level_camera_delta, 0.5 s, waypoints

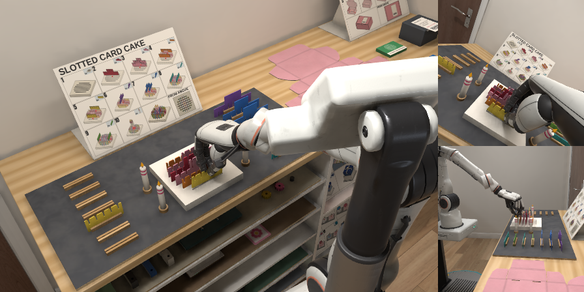R -61 826 853, -16 98 12, -59 -19 78, 0, tips 21 57 176, 33 75 177, 7 74 177, -14 61 79, -31 59 72. Base. Camera 914, -3 66 75, 100 4 0

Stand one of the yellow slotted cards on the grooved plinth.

R501505502499500502500t502527489i497488495m500487493r500500500l501500500 B500500500
